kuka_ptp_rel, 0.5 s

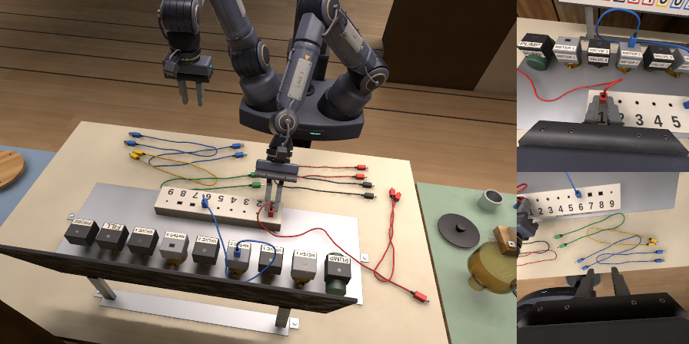R joints 6 7 8 89 -21 86 4, 411 -300 253, 0 0 -100, 0 -100 0, 31. L joints -64 63 -44 93 -38 10 76, 587 -58 67, 73 -1 -69, -1 -100 1, 13. Torso joints 475. Base. Camera 1106 -40 797, -65 -7 -75, -14 99 3

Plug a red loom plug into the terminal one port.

R: PTP_REL {A1 -0.02, A2 -0.06, A3 0.02, A4 0.00, A5 0.00, A6 0.06, A7 0.02}
L: PTP_REL {A1 -0.74, A2 -0.47, A3 -0.79, A4 0.28, A5 0.21, A6 -0.31, A7 -0.01}
L: GRIP(0.0)
